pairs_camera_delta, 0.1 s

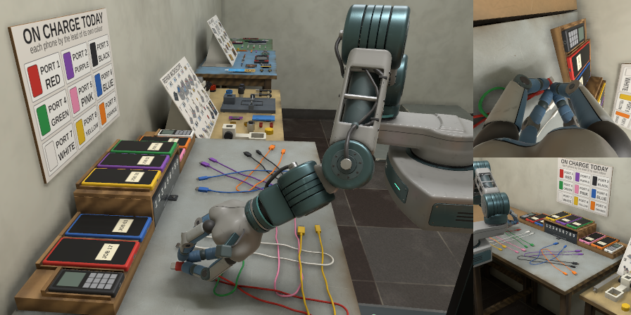R -88 180 722, -75 50 43, -17 -77 61, 12, tips 0 -20 158, 8 0 158, 0 10 159, -9 0 156. Base. Camera 530, 0 -91 -42

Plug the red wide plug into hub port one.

position x=-8 y=-14 z=+34 rotation rx=-4.0 ry=+2.0 rz=-0.7 grip=-12 thumb thumb_x=+0 thumb_y=+16 thumb_z=-8 index index_x=-21 index_y=+0 index_z=-13 middle middle_x=+0 middle_y=-23 middle_z=-14 ring ring_x=+17 ring_y=+0 ring_z=-11 | base forward=+0 left=+0 turn_left=+0.0
